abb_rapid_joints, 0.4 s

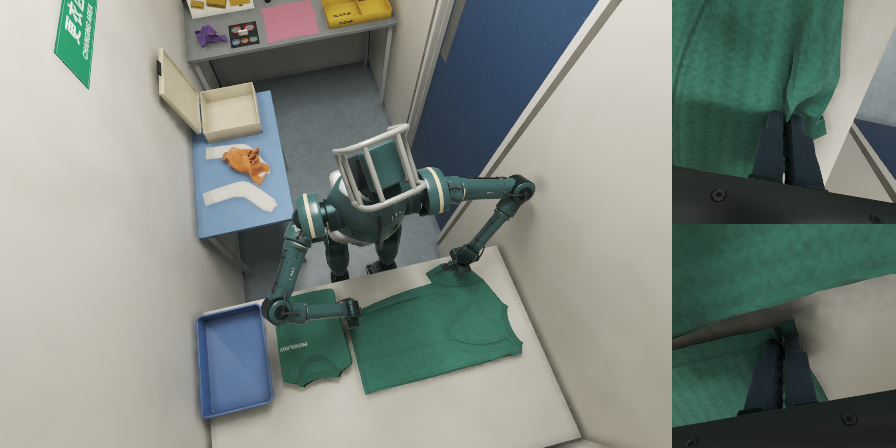R joints 78 33 -124 110 -117 57 -2, 337 -139 15, 0 0 -100, -100 1 0, 5. L joints 67 84 -121 122 52 -49 -36, 229 367 15, -1 0 -100, -100 0 1, 4. Torso joints 485. Base. Camera 532 -202 1505, -39 6 -92, 22 97 -3
T_ROB_R: MoveAbsJ [77.8,33.3,-123.7,109.7,-117.0,57.2,-1.6], vmax, fine, tool0;
T_ROB_R: g_MoveTo 4.5;
T_ROB_L: MoveAbsJ [67.1,83.7,-121.4,122.3,52.0,-48.8,-36.2], vmax, fine, tool0;
T_ROB_L: g_MoveTo 4.3;
Set_torso [485.2];
Set_base [0.0,0.0,0.0];

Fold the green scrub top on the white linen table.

T_ROB_R: MoveAbsJ [79.8,34.3,-122.8,111.5,-115.1,58.7,-2.4], vmax, fine, tool0;
T_ROB_R: g_MoveTo 6.3;
T_ROB_L: MoveAbsJ [71.9,89.3,-115.8,127.6,59.9,-57.1,-42.8], vmax, fine, tool0;
T_ROB_L: g_MoveTo 6.6;
Set_base [0.1,0.0,0.0];
